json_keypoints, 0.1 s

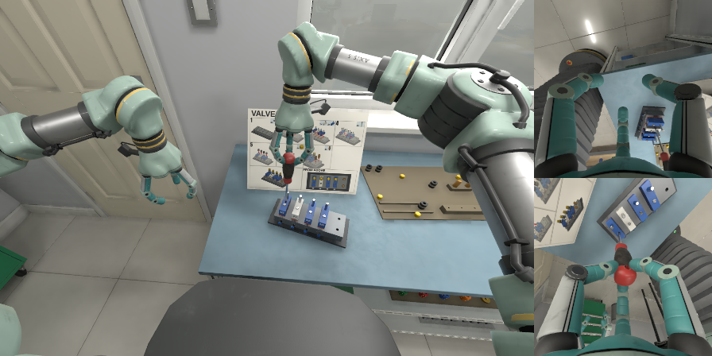R 527 -17 1040, -12 1 -99, -99 -6 12, 19, tips 0 -15 144, 16 9 146, -16 9 145. L 440 275 980, 0 0 -100, 95 32 0, 63, tips 0 39 147, 34 -20 147, -34 -20 146. Base. Head 5 46. Camera 108 8 1393, 69 6 -72, 8 -100 0
{"right": {"points": [541.1, -18.6, 1158.8, 545.7, -15.8, 1037.4, 507.5, -18.2, 1042.0], "thumb": [0.0, -15.3, 144.3], "index": [16.1, 9.4, 145.7], "middle": [-15.8, 8.6, 144.6]}, "left": {"points": [439.0, 274.6, 1099.6, 478.8, 287.9, 979.8, 400.4, 261.3, 979.4], "thumb": [0.0, 39.2, 146.6], "index": [34.1, -19.9, 146.9], "middle": [-34.3, -19.7, 146.2]}, "base": [0.0, 0.0, 0.000], "head": [0.082, 0.798]}

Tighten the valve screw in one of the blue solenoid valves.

{"right": {"points": [537.8, -6.3, 1159.8, 534.4, -6.1, 1039.3, 516.2, -20.9, 1042.1], "thumb": [0.0, -5.5, 139.5], "index": [-0.3, 0.2, 135.6], "middle": [-0.8, 2.6, 136.6]}, "left": {"points": [438.8, 274.3, 1099.7, 478.6, 287.6, 979.9, 400.2, 260.9, 979.5], "index": [34.0, -19.9, 146.9], "middle": [-34.1, -19.5, 146.1]}, "base": [0.0, -0.1, 0.000]}
